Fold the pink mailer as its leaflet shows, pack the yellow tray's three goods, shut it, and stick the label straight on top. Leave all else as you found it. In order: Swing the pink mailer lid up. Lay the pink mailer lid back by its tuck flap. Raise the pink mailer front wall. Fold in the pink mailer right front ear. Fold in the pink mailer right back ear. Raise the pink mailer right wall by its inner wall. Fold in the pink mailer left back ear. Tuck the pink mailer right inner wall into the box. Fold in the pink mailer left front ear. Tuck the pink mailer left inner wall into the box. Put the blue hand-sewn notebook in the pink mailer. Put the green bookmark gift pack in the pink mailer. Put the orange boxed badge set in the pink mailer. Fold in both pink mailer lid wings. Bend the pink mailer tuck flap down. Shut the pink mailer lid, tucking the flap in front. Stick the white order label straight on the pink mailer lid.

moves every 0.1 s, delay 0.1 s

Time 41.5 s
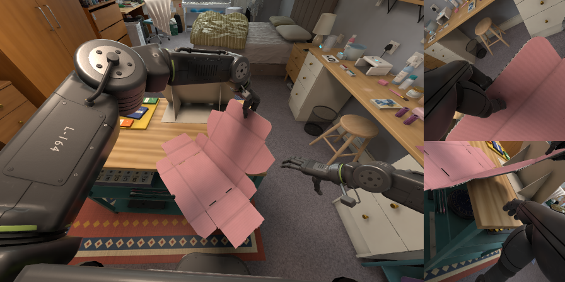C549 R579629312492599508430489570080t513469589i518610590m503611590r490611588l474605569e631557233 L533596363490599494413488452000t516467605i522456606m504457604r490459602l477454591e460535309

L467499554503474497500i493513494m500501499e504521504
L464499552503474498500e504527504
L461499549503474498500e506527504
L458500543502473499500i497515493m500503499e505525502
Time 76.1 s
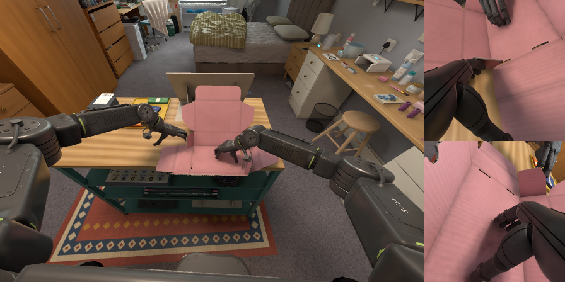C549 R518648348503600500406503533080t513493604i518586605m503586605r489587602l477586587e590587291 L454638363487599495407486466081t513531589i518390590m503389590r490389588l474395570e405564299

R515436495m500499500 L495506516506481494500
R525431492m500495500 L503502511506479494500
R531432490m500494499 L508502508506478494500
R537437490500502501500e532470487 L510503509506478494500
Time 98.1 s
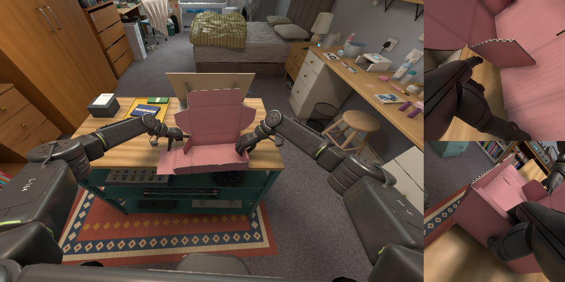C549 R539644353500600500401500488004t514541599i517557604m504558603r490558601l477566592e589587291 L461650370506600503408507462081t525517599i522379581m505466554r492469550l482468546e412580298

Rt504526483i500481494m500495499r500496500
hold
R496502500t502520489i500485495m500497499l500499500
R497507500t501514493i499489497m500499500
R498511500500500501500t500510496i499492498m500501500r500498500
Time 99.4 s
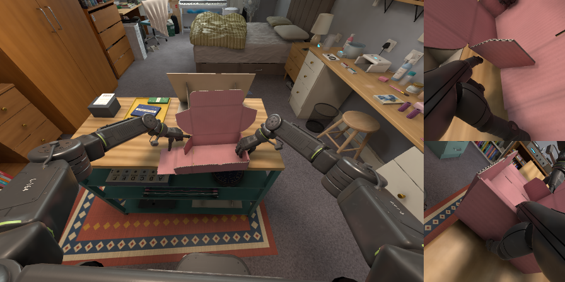C549 R540648354496600500401496487007t513539602i517557605m503559604r490557602l477564592e587589292 L461650371506600503408507462080t525515600i522379581m505466554r492469550l482468546e413580299

Rt501504499
hold
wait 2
R502506500t500502499i500497500r500499500
R502503500t500501500i500499500r500499500
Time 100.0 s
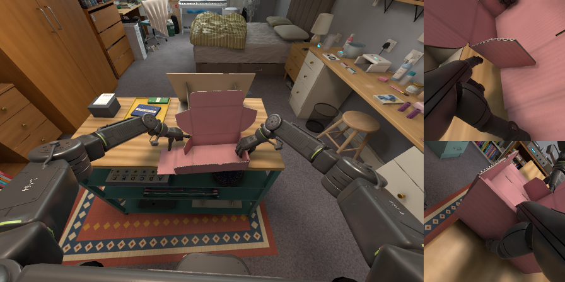C549 R540649354496600500401496487007t513539602i518557605m504559604r490557602l477564592e587589292 L461650371506600503408507462080t525515600i522379581m505466554r492469550l482468546e413580299

R501500500t500499500i500501500m500501500r500501500l500501500
R501494499t500498500i500501500m500502500r500502500l500502500
R500477500500500500500t500498500i500502500m500503500r500502500l500503500e511487501
R499458500t500497500i500502500m500503500r500503500e517475503
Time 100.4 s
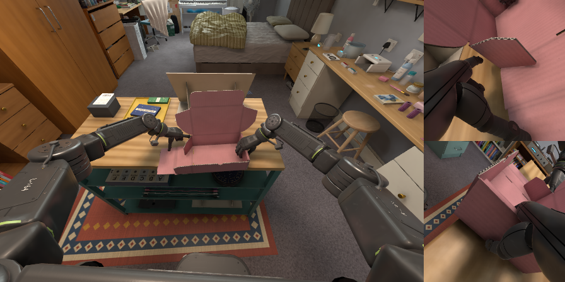C549 R540648353497600500401497487009t513538602i518559605m504560604r490558602l477565592e587589291 L461650370506600503408507462081t526516599i522379581m505466554r492469550l482468546e413580299

R497443499t500490501i500506500m500506500r500506500l500506500e520464505
R496440498t500478502i500513500m500512501r500511500l500508500e517464506
R497455498t500473502i500517500m500516501r500514500l500511498
Rt500473501i500518500m500519501r500516500l500512496
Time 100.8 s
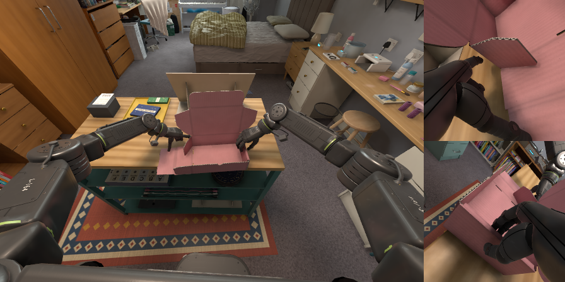C549 R540633353497600500401497487026t513528603i518566605m504567605r489565602l477572592e593580292 L461650370506600503408507462081t526517599i522379581m505466554r492469550l482468546e412580298

Rt500478500i500514500m500516500r500514500l500511495
Ri500507500m500508500r500508500l500507497
Ri500501500m500501500l500504498
Ri500496500m500497500
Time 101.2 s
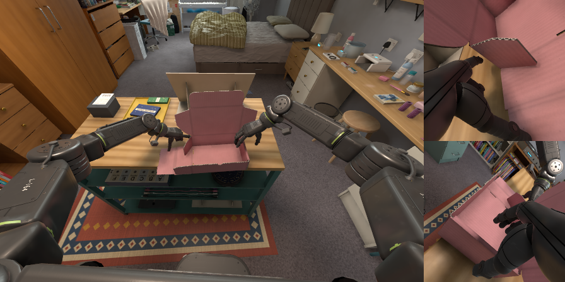C549 R539627352497600500401497487074t513499605i518586605m504587606r489582603l477585588e595577292 L461650370506600503408507462081t526517599i522379581m505466554r492469550l482468546e412580298

R495499500500504499500m500496500l500499500 L497504496t489504499i496521516m500493528r499496530l501500523
R489500501500510497500l500498501 L491494495t487513493i496515512m499463545r498462550l497474543
R484500501500516495500m500498500l500497501 L481487493t485519486i497507504m497427534r497421534l493433529
R481499500500520494500l500498501 L471483491t485517484m495433513l491430505
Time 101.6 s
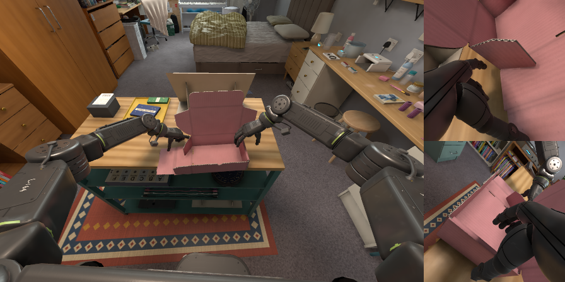C549 R538627353498600500400498491073t513497604i518582605m504583606r489582603l477584588e595576292 L461649369507600502408507462080t520520598i519393593m505461580r491466579l483469569e411580297

R476499499500521494500 L467483486501500499500t496506493m501456494r500455490
R470501499500521495500l500498501 L466485481499500502500t501501499m502483493r501485492l499482485e474486485
R462507498500517496500l500499501 L471487477497500505500t504501500m502493496l500492492
R454516497500511497500 L477489474496500509500t503500500
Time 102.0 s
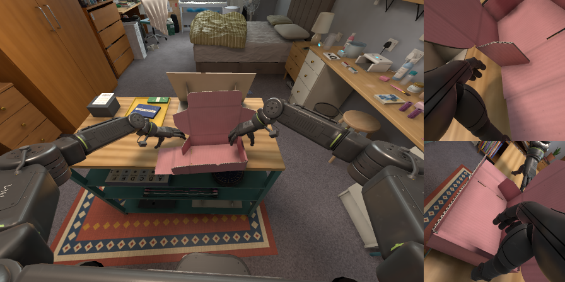C549 R532627353505600499401505514073t513497604i518582605m504582606r489582603l477582589e596575292 L451644365508600504408509462081t510531589i518390589m502392593r489392589l474399575e402577292

R456528496l500501500e471512512 L484490472495500511500l500498498
R466538496e473516508 L490491471494500513500
R480544497e478519503 L497493475495500512500
R491543497 L507497481496500509500
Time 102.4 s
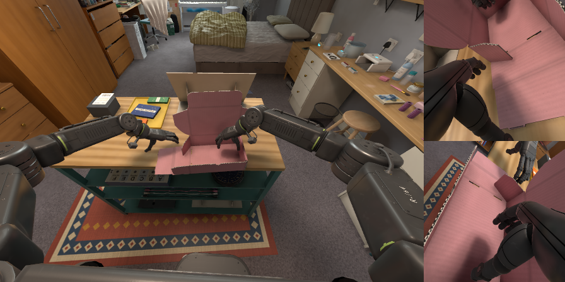C549 R519634352507600498403508523073t513497604i518582605m504582606r489582603l477582589e588578295 L445641357497600499408497461081t513531589i518390589m503389591r490389588l474395570e395570287

R497538498 L513501489
R500532499 L517503495498500503500
R500523499 L515504498
hold
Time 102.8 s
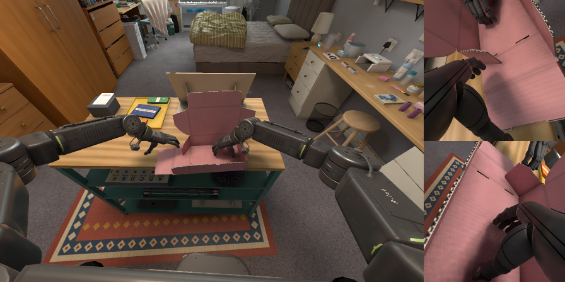C549 R516647352507600498403507523073t513497604i518582605m504582606r489582603l477582589e583584295 L447641352489599496408488462081t513531589i518390589m503389591r490389588l474395570e395567288

hold
hold
hold
Rm500502502
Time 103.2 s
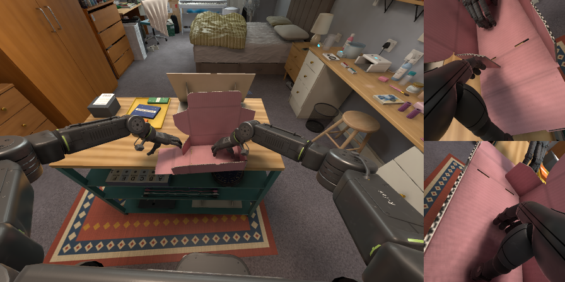C549 R515648353504600500403504523072t513497604i518582605m504581604r489582603l477582589e583586296 L449642353488599495408487462081t513531589i518390589m503389591r490389588l474395570e396568290

R502510498
hold
Rm499503502 L500500501
Ri500501500 L500500502
hold
Rm499504503
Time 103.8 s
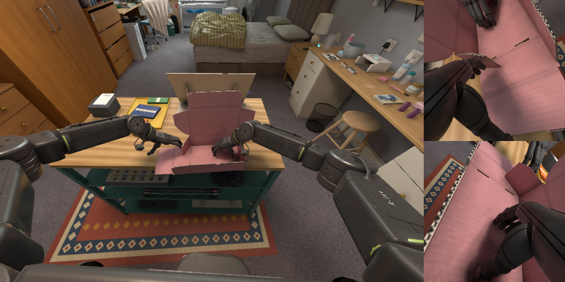C549 R515648353504600500403504523072t513497604i518582605m504581604r489582603l477582589e583586295 L449642353489599495408488462081t513531589i518390589m503389591r490389588l474395570e397568290

hold
hold
L513501492500499501500
Rm499505502 L527502484499497502500
L540501482499495503500
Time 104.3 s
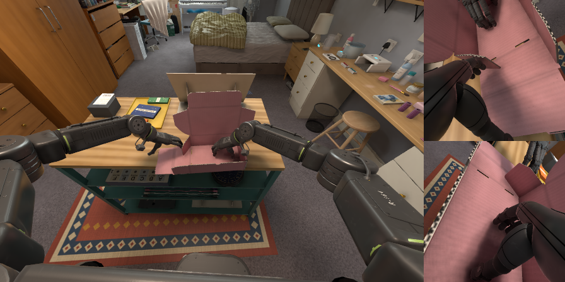C549 R515648353504600500403504523072t513497604i518582605m504580605r489582603l477582589e583586295 L451642352488599495409487461081t513531589i518390589m503389591r490389588l474395570e397568291

Rm499506502 L545500487499494502500e515494515
Rm499507503 L545499495499494501500e520493519
Ri500499500 L540499501499494500500e522497519
L528499503
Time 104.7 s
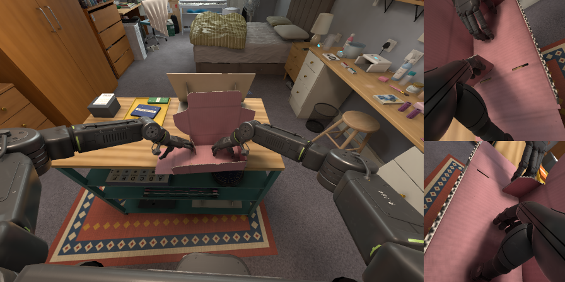C549 R515648353504600500403504523072t513497604i518583605m503581605r489582603l477582589e583586296 L464642349486599493412484455081t513531589i518390589m503390591r490389588l474395570e400566295

Rm499507502 L512500503500498500500
Rm499508502 L487501500500502500500
L465501498501505499500
Rm498508501 L448501497502504497500l500499498
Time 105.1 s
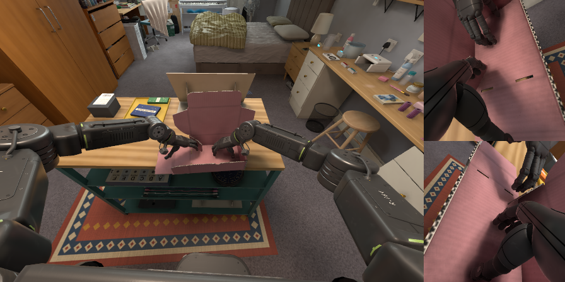C549 R515648353504600500403503523072t513497604i518581605m504581606r489582603l477582589e583586296 L467642349486599493413484454081t513531589i518390589m503389591r490389588l474395570e403566297

L441500494503501495500l500499499
L443499485504493493500
L450497472505486491500l500499499
Rm498508501 L460498456504483492500e458488443
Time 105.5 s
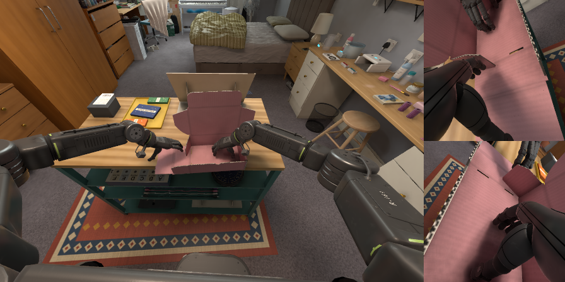C549 R515648353504600500403503523072t513497604i518581605m504581605r489582603l477582589e583586295 L449642346492600496412491453081t513531589i518390589m503389591r490389588l474395569e393567287

L469499443503483493500
Rm498509501 L479501434502484495500
L489504429501486497500
L502506428499487500500
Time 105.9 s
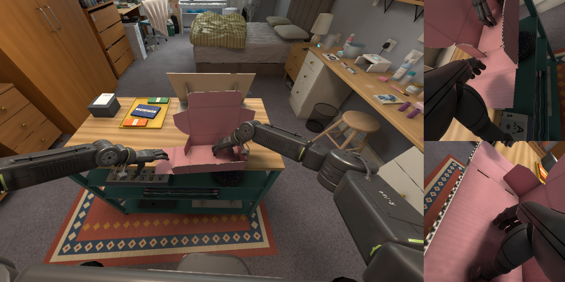C549 R515648353504600500403504523072t513497604i518581605m503581605r489582603l477582589e583586296 L439642328499600500423500436081t513531589i518390589m503389591r490389588l474394569e380563268

L515507432497488501500
Rm499509501 L533507448496490502500
Rm499510501 L546506468496493502500
L544504499497497502500
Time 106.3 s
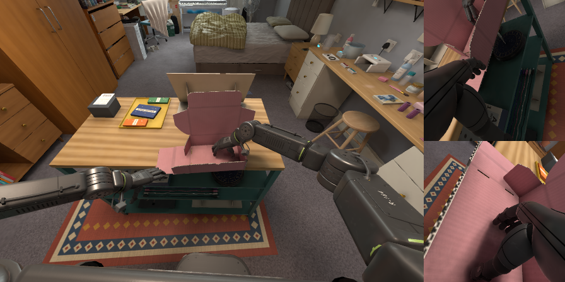C549 R515648353504600500403504523072t513497604i518581605m503582605r489582603l477582589e583586296 L445644308498600497431497427081t513531589i518390589m503389591r490389588l474394569e375563255

L534501526497502503500e518512545
L519498545497508503500
L511495555496513504500
L512493556496517505500
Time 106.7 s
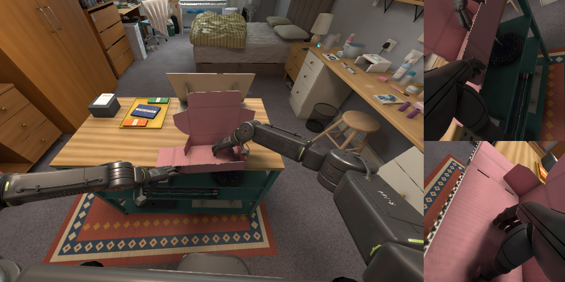C549 R515648353504600500403504523072t513497604i518581605m503582605r489582603l477582589e583586296 L455644315495600494430492429081t513531589i518390589m503389591r490390588l473395569e380567268

L519492553496521505500r499498499
L526492544498524504500
Rm499511501 L529494534499524503500
L531496521500524502500
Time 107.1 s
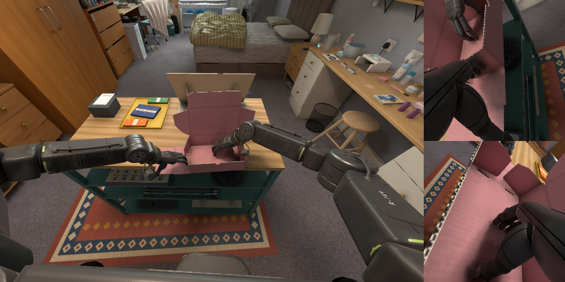C549 R515648353504600500403504523072t513497604i518581605m504582605r489582603l477582589e583586296 L460642330488599492416485448081t513531589i518392590m503390591r489389588l474394569e389565283

L531499511500521501500e526500527
L524500504500515500500i500497499e518499518
L511500501500507500500
Rm498511501 L493500499501496500500
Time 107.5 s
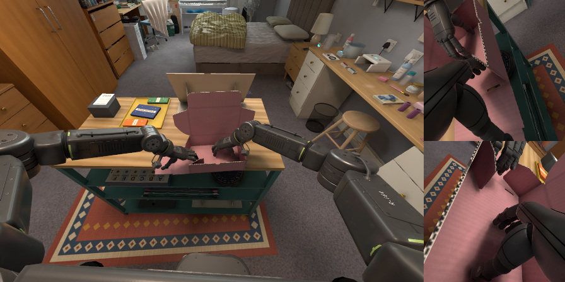C549 R515648353504600500403504523072t513497604i518581605m504582605r489582603l477582589e583586295 L469642334485599494407484467081t513531589i517390590m503389591r489389588l474394569e397565292

L478500497500487500500i501499499
L468500492500480499500
L463501487501479497500
L454502485503483494500
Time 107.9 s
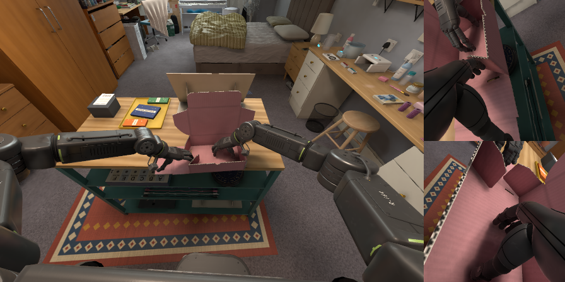C549 R515648353504600500403504523072t513497604i518581605m504582605r489582603l477582589e583586296 L463642333486599493412485455081t513531589i517389589m503389591r489389588l474394569e394564289

L448502487505489492500i500501500
L458502492504495493500
L475501497503498496500i500501501
Rm498511502
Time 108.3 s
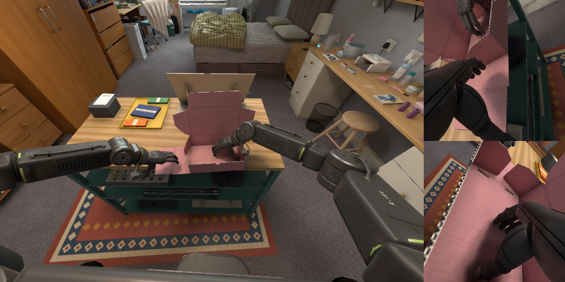C549 R516648353504600500403504523072t513497604i518581605m503582605r489582603l477582589e583586296 L449642329495600496418494444081t513531589i518390589m503389591r489389588l474394569e383564275

hold
hold
Rm498511501
Rm498511500 L494504504
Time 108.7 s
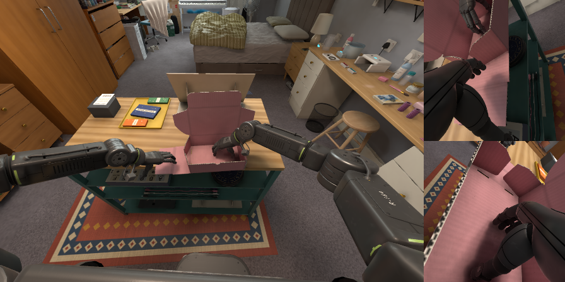C549 R515648353504600500403503523072t513497604i518581605m503582606r489582603l477582589e583586296 L447642329495600497418495443081t513531589i518390590m503389591r489389588l474394569e382564273

L485511509499499501500
R496502499498498498500 L476518514498498502500
R488486498498496502500 L471522517498497502500
R476473498499492507500 L474523516
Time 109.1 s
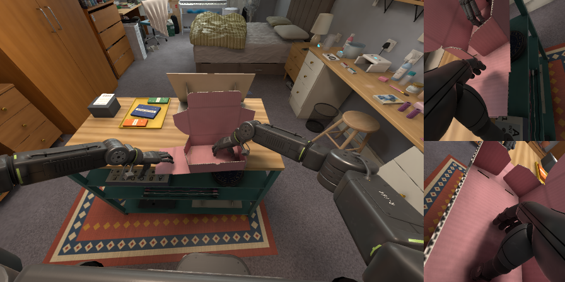C549 R515648353503600500403503522074t513497604i518581605m502584606r489582603l477582589e583586296 L443646332494600496419493442081t513531589i518390590m503389591r489389588l474394569e382564273

R466465497500489512500m500501499 L481523510499498501500
R461465495502486516500m502492499 L490518503e505505507
R458469495502485518500m502491499 L497512499e505502508
R454474496502485519500m501493500 L499508499e504500507
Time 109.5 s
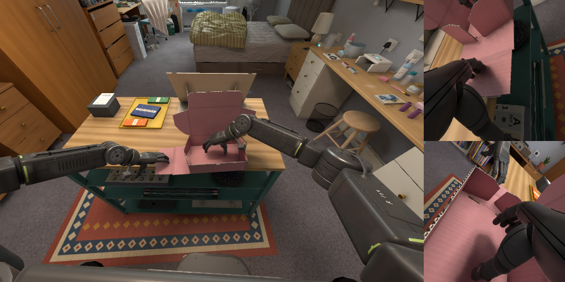C549 R504638351490600500401490510075t513497604i518581605m503587605r489582603l477582589e580585296 L437652334495600495420493441081t513531589i518389590m504387588r489389588l474394569e384566273

R448479496501485518500 L500507500499500502500m499503504e503501505
R445489494501488515500 L500506500m499504504
R444503491500492510500 Lm499505505
R454519491e461511500 Li500502501
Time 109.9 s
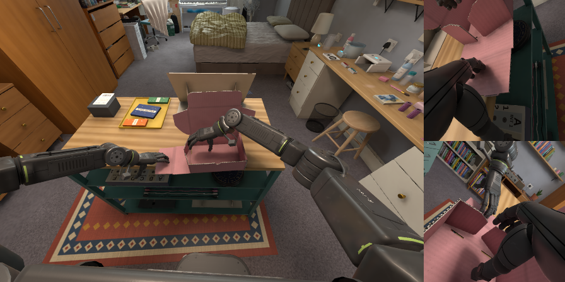C549 R487632350472596498404472494072t513497604i518581605m503582606r489582603l477582589e570588299 L437652335495600497420494441081t513531589i518389589m504387588r489389588l474394569e384566274

R470533493e468512497 Li499502501m498506506
R489535497501500501500 Li499502501
R505528499 Lm498507506
R515517501 Lm497507506
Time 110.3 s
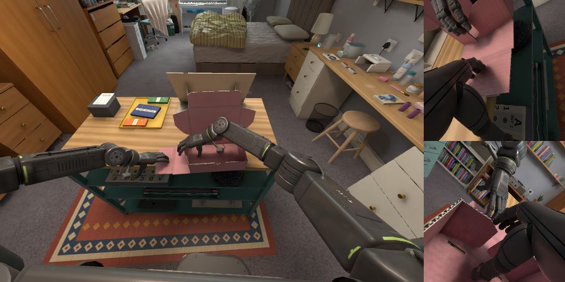C549 R477641348469595497405469492072t513497604i518581605m503582606r489582603l477582589e559592298 L437652335496600497420495441081t513531589i518390589m505387589r489389588l474394569e384566274

R521508501 Lm497507507
R519506501 Lm497508507
R513509501
R507511501 L502501492498498502500
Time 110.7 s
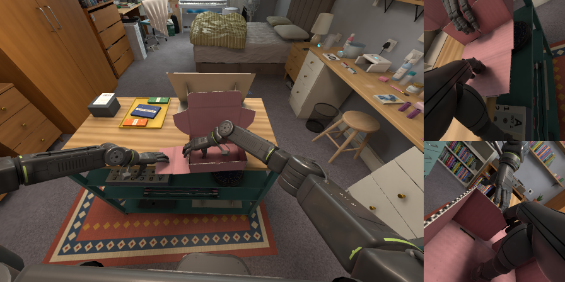C549 R482644349469595498405469492072t513497604i518582605m503582606r489582603l478583588e561594297 L437652335496600498420495441081t513531589i517390590m504387590r489389588l474394569e383566274

R503513501l499499501 L505491479500496499500i500499500m497509507
R502512500 L508487464503492496500
Rt498499500l498499501 L513490452507489492500m501508505
L517497448509488489500m502498498
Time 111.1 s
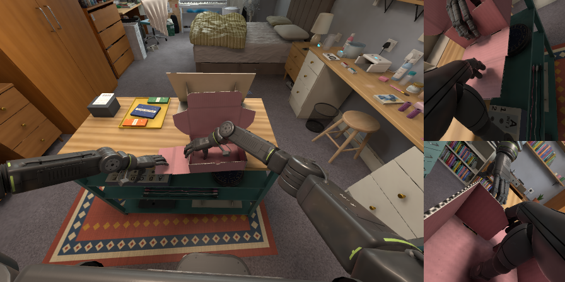C549 R483645349470595499405470492071t514498605i518582605m503582606r489582603l478583588e561594297 L438649328498600500423499436081t513531589i517389590m501395596r489389588l474394569e381565270

Rt498498500 L518503450510488488500m502494495
Ri500500501 L518506454509489489500
Rt498497499l498499501 L518512462510490489500
Rt497497499 L519518470511490489500
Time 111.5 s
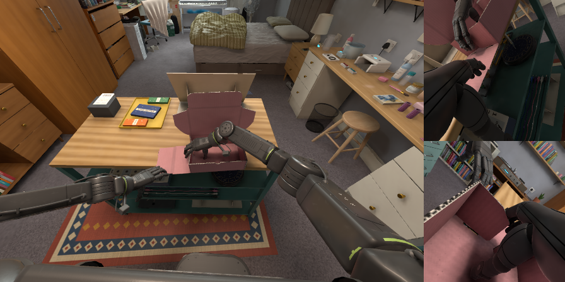C549 R483645350471596499405471492072t514498605i518583606m503582606r489582603l477583589e561594297 L444650313509599511433515427081t513531589i517389590m503390592r489388588l474394569e376567256

Ri500499500 L521527478512490488500m500499499
L524537486514490488500
Rt497496499i500500499 L527544497515490488500
Rl499500500 L528545513514491489500
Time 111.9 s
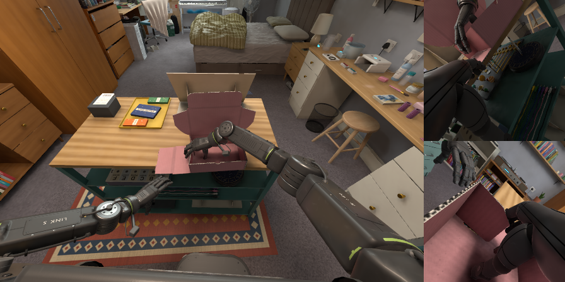C549 R483645350471596499404471493071t514498605i518582606m503582606r489582603l476582589e561594297 L451659307519595526444533424081t513531589i517389590m503389591r489388588l474394569e377577249

L524540527512493491500
Rt496496500 L515528538
Rt496495499 L506512538504498497500
Rt496495499l500499500 L498493528502499499500
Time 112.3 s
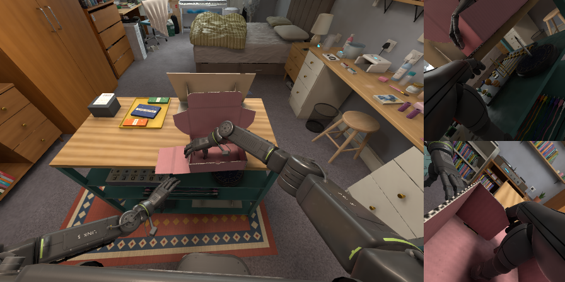C549 R483645350472596498404472493071t513498605i518582605m503582606r489582603l476582589e561594298 L457671315526588539454547425081t513531589i517389590m503389591r489388588l474394569e386596247

L495478514
Rl501499500 L496468506500501501500
Rt495494498 L499463504498502502500
Rl501501500 L503462504496505503500
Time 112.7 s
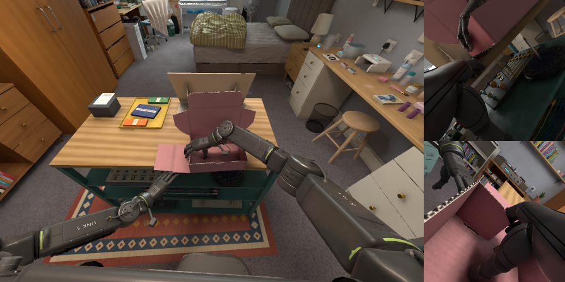C549 R483645350472596498404472493072t513498605i518582605m503582606r489582603l476581589e561594298 L456664320526588540454548425081t513531589i517389590m504390592r489388588l474394569e386595249

L507463504494507504500
Rl500499500 L510468505494508504500
Rt495494499l500499500 L510475504494507504500m500498498
Lm500498498
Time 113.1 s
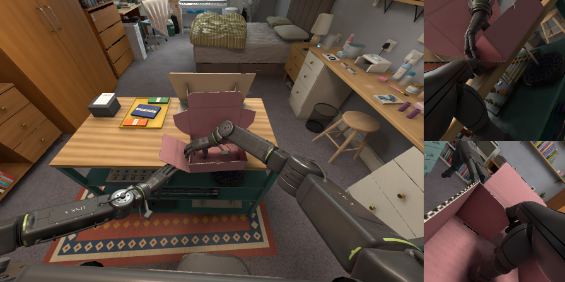C549 R483645350472596498404472493072t513497604i518582605m503582606r489582603l477581589e561594298 L458653321525591533447541426081t513531589i517391591m503390591r489388588l474394569e382586254

Rl499500500 L503495502498502501500m500499499
Rl500499501 L500504500501499499500i501497497
Rt495492498l500501500 L497510500503497497500
Rt498501500i500497501m500499500 L495515499505495497500i501496496
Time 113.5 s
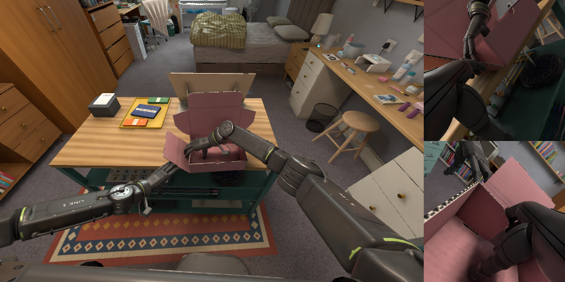C549 R483645349471596498405471493071t513498606i517582605m503582606r489582603l477582589e561594297 L459652321524592531445540426081t513531589i518392591m503389590r489388588l474394569e381583256

Rt499505501i500496501m500498500 L495515498504495497500
Ri500495501r500494500 L497511498m500500501
hold
Rt499503500 L499502500501499500500
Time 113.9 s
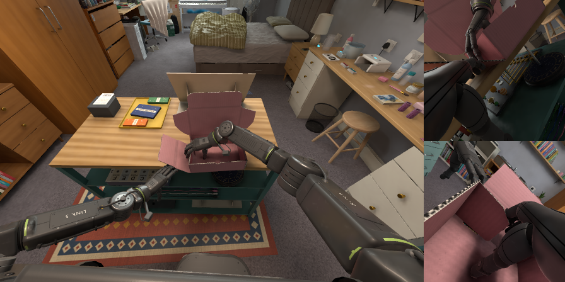C549 R484645350472596498404472493066t514500606i517578606m503580606r489579603l477583588e561594297 L457656320526590536450544425081t513531589i518389588m503389591r489388588l474394569e382587252

L500501501
Ri500499500
Rt499503500r500499500 Li500499500
Rt499504500i500498500
Rm500499500
